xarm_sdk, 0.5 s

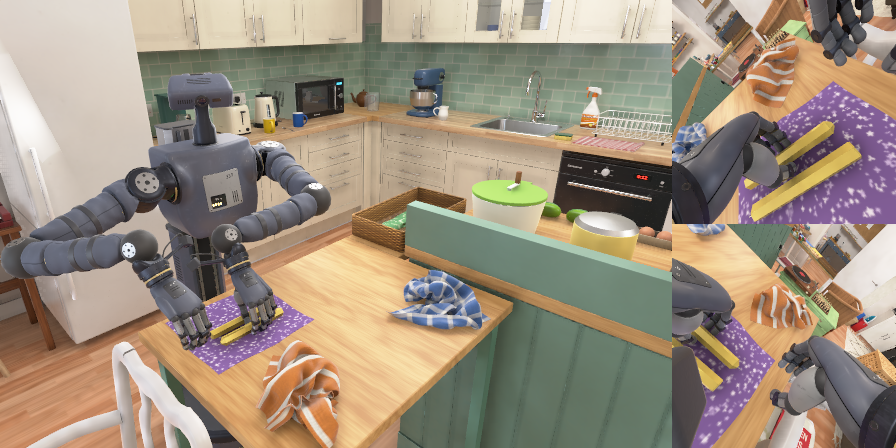R 502 -346 77, 0 2 -100, 98 18 0, 35, tips 15 22 124, 21 72 125, 4 72 125, -12 73 122, -28 75 110. L 496 -193 18, 0 1 -100, -100 6 0, 24, tips 14 -27 124, 21 -66 126, 4 -66 126, -13 -65 122, -28 -63 109. Base. Camera 1286 -701 679, -64 66 -40, 72 69 -2
right.set_servo_cartesian([502.2, -345.8, 77.1, 179.8, -1.3, 100.7])
right.set_gripper_position(311)
right.move_thumb(15.1, 21.9, 124.1)
right.move_index(21.4, 72.3, 125.5)
right.move_middle(4.3, 71.8, 125.1)
right.move_ring(-12.4, 72.7, 121.7)
right.move_little(-27.8, 75.0, 109.5)
left.set_servo_cartesian([496.5, -193.3, 18.1, 179.9, 0.3, -93.7])
left.set_gripper_position(213)
left.move_thumb(14.1, -27.2, 124.2)
left.move_index(20.9, -66.5, 125.6)
left.move_middle(3.9, -66.1, 125.5)
left.move_ring(-12.8, -64.5, 122.0)
left.move_little(-27.9, -62.5, 109.2)
base.move(0.0, 0.0, 0.0)

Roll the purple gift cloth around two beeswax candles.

right.set_servo_cartesian([502.4, -345.4, 77.2, 179.8, -1.3, 100.7])
right.set_gripper_position(310)
right.move_thumb(15.2, 22.4, 124.1)
right.move_index(21.4, 72.4, 125.5)
right.move_middle(4.3, 71.9, 125.0)
right.move_ring(-12.4, 73.5, 121.7)
right.move_little(-27.8, 75.1, 109.5)
left.set_servo_cartesian([496.4, -193.2, 18.3, 179.9, 0.3, -93.7])
left.set_gripper_position(279)
left.move_thumb(15.1, -23.4, 124.2)
left.move_index(20.8, -69.6, 125.7)
left.move_middle(3.9, -69.7, 125.6)
left.move_ring(-12.7, -70.8, 122.0)
left.move_little(-27.9, -71.6, 109.2)
